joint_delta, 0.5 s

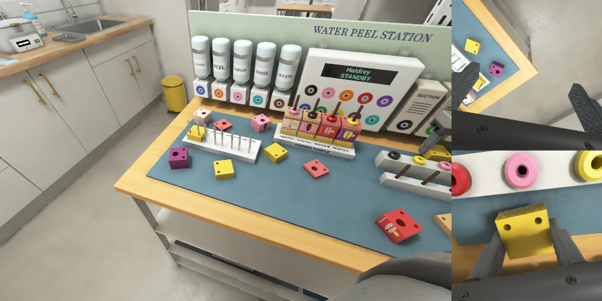R joints 94 81 -121 31 -66 77 160, 272 -749 51, 0 0 -100, 55 84 0, 51. L joints 151 20 -107 85 145 -103 62, 335 68 440, 0 0 -100, 0 100 0, 110. Torso joints 420. Base. Head -20 45. Camera 117 -28 445, 67 -24 -71, -34 -94 0

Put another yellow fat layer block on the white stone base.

R743615636784194719354490 L500500500500500500500500 B500500500 E500500
